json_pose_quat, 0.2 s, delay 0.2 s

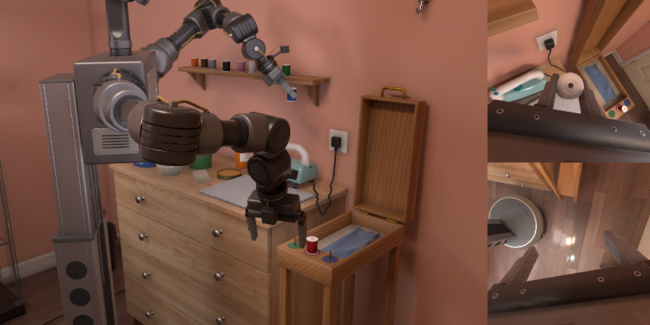R 442 -395 1007, 13 25 -96, 89 -45 0, 110. L 589 266 1241, 66 0 -75, 0 -100 -1, 33. Base. Camera 288 -1469 1519, 7 96 -29, 100 -8 -2
{"right": {"position": [0.442, -0.395, 1.007], "rotation": [0.074, -0.844, -0.517, -0.122], "gripper": 0.110}, "left": {"position": [0.589, 0.266, 1.241], "rotation": [0.003, -0.936, 0.002, -0.351], "gripper": 0.033}, "base": [0.000, 0.000, 0.000]}

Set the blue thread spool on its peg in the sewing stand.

{"right": {"position": [0.442, -0.396, 1.007]}, "left": {"position": [0.588, 0.169, 1.159], "rotation": [-0.053, -0.925, 0.142, -0.347], "gripper": 0.023}}
